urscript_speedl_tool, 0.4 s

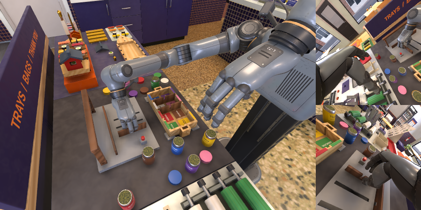R -111 544 395, 0 100 0, 41 0 -91, 28, tips 16 25 124, 26 69 124, 6 69 125, -13 40 66. L 155 245 239, 0 100 0, 91 0 42, 96, tips 17 13 122, 29 -106 123, 6 -107 125, -18 -107 121. Base. Camera 620, 0 73 69, 100 -1 0

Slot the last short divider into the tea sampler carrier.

speedl(in_tool([0.000, 0.000, 0.067, 0.00, 0.00, 0.00]), a=5) # right
rq_move(215) # right
set_thumb([0.001, 0.019, 0.000]) # right
set_index([0.000, -0.014, 0.000]) # right
set_middle([0.000, -0.021, 0.000]) # right
set_ring([0.000, 0.000, 0.000]) # right
speedl(in_tool([0.000, 0.000, 0.000, 0.00, 0.00, 0.00]), a=5) # left
rq_move(0) # left
set_thumb([0.000, 0.000, 0.000]) # left
set_index([0.000, 0.000, 0.000]) # left
set_middle([0.000, 0.000, 0.000]) # left
set_ring([0.000, 0.000, 0.000]) # left
set_base([0.000, 0.000, 0.000])
